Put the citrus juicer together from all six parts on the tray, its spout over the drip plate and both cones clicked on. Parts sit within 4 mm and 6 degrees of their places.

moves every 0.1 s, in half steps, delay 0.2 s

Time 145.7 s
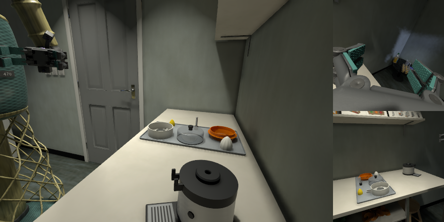C515 R411494358540510409409496459112e364376374

hold
B503500505
B511500518
R503500503 B520501534
R510504505 B528501549
B535502558
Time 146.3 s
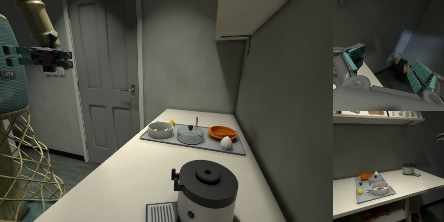C515 R416494362544510411410496456112e367376375

R501500504 B538502564
B538502564
B535502558
R498498501 B529501548
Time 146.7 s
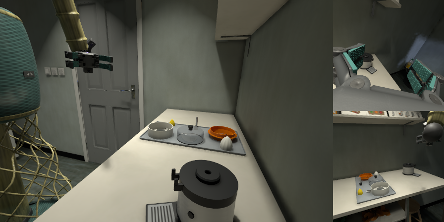C515 R443494390559510420420496440112e390376392

R497498499 B520501533
B510501518
R492496494
R494498494
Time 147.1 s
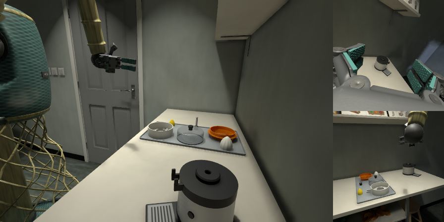C515 R458494413569510428428495431112e407376410

hold
hold
hold
R498498501
